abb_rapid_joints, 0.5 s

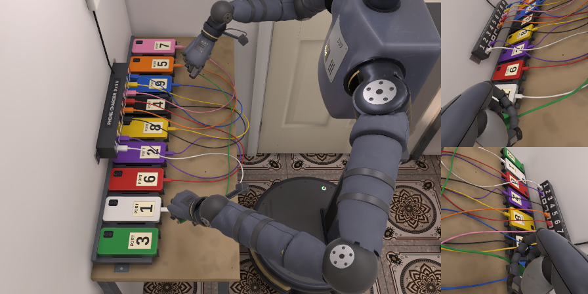R joints 6 41 -14 116 50 -67 -34, 476 -240 112, 21 -14 -97, 55 83 0, 0, tips 18 41 107, 20 54 108, 7 45 62, -11 43 55, -22 42 51. L joints 68 72 -97 109 76 -28 -13, 478 287 109, 8 5 -100, -65 76 -1, 0, tips 17 -41 107, 19 -53 108, 7 -45 62, -10 -43 55, -22 -42 50. Torso joints 821. Base. Camera 398 789 1144, 0 -58 -82, -100 0 0
T_ROB_R: MoveAbsJ [6.2,40.8,-13.9,115.6,50.2,-67.4,-33.8], vmax, fine, tool0;
T_ROB_R: g_MoveTo 0.0;
T_ROB_R: Set_thumb [17.7,41.2,107.0];
T_ROB_R: Set_index [19.8,53.7,108.4];
T_ROB_R: Set_middle [6.7,45.0,61.8];
T_ROB_R: Set_ring [-10.6,43.1,55.4];
T_ROB_R: Set_little [-22.0,42.1,50.7];
T_ROB_L: MoveAbsJ [67.6,72.4,-96.6,108.9,75.8,-28.0,-12.6], vmax, fine, tool0;
T_ROB_L: g_MoveTo 0.0;
T_ROB_L: Set_thumb [17.4,-40.8,107.1];
T_ROB_L: Set_index [18.9,-53.0,108.3];
T_ROB_L: Set_middle [6.7,-45.3,61.7];
T_ROB_L: Set_ring [-10.2,-43.4,55.0];
T_ROB_L: Set_little [-22.2,-42.2,50.1];
Set_torso [820.7];
Set_base [0.0,0.0,0.0];

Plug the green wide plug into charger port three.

T_ROB_R: MoveAbsJ [24.0,28.9,-27.2,103.5,51.0,-72.4,-42.4], vmax, fine, tool0;
T_ROB_R: Set_thumb [20.7,58.1,95.0];
T_ROB_R: Set_index [22.8,37.7,97.4];
T_ROB_R: Set_middle [6.7,44.9,62.6];
T_ROB_R: Set_ring [-10.7,43.3,55.1];
T_ROB_R: Set_little [-22.1,42.0,51.2];
T_ROB_L: MoveAbsJ [67.3,59.9,-93.1,93.5,100.6,-34.4,-47.1], vmax, fine, tool0;
T_ROB_L: Set_thumb [18.6,-52.1,99.8];
T_ROB_L: Set_index [20.9,-43.0,101.3];
T_ROB_L: Set_middle [6.6,-45.9,61.8];
T_ROB_L: Set_ring [-10.5,-42.9,55.5];
T_ROB_L: Set_little [-21.3,-42.2,51.0];
